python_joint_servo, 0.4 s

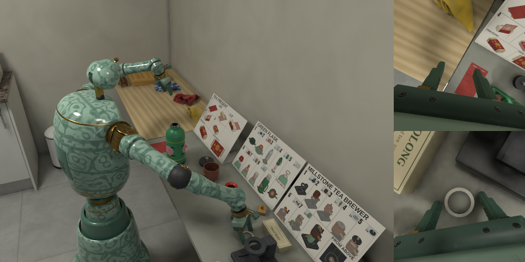R joints 77 79 -105 69 -115 50 52, 410 -691 775, 16 -31 -94, -89 -45 0, 76. L joints 107 45 -84 89 -134 105 14, 612 272 1073, 37 2 -93, 6 -100 0, 58. Torso joints 295. Base. Camera -369 -1338 1908, 52 68 -51, 80 -60 1
right.servo_j([1.340, 1.380, -1.836, 1.196, -2.014, 0.871, 0.910])
right.gripper.move(0.076)
left.servo_j([1.860, 0.793, -1.472, 1.552, -2.330, 1.824, 0.238])
left.gripper.move(0.058)
torso.move(0.295)
base.move(0.000, 0.000, 0.000)

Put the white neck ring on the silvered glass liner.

right.servo_j([1.340, 1.378, -1.836, 1.191, -2.012, 0.874, 0.905])
right.gripper.move(0.063)
